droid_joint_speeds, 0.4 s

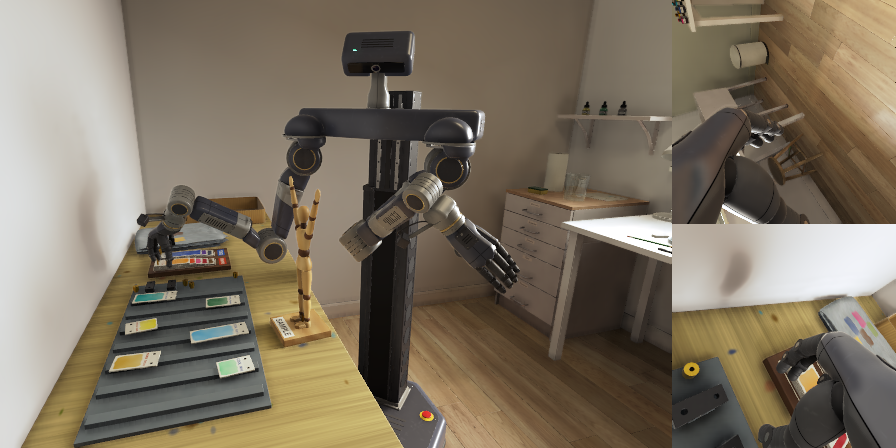R joints 58 25 -19 96 -27 -99 51, 325 -575 82, -4 -4 -100, -18 -98 5, 56, tips 15 11 124, 24 82 126, 6 83 125, -10 40 67, -21 39 60. L joints -69 46 82 135 -95 -93 -35, 200 342 185, -70 29 -65, -58 -76 29, 96, tips 15 12 123, 21 -106 124, 4 -106 125, -13 -107 122, -28 -104 102. Torso joints 517. Base. Camera 1119 432 533, -86 -44 -27, -46 89 1

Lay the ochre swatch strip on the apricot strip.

[-0.12, -0.20, -0.18, 0.28, 0.59, 0.46, -0.91, 0.41, 0.000, 0.000, 0.000, 0.000, 0.000, 0.000, 0.000, 0.000, 0.000, 0.000, 0.000, 0.000, 0.000, 0.000, 0.000, 0.00, 0.00, 0.00, 0.00, 0.00, 0.00, 0.00, 0.00, 0.000, 0.000, 0.000, 0.000, 0.000, 0.000, 0.000, 0.000, 0.000, 0.000, 0.000, 0.000, 0.000, 0.000, 0.000, 0.000, 0.000, 0.000, 0.000]
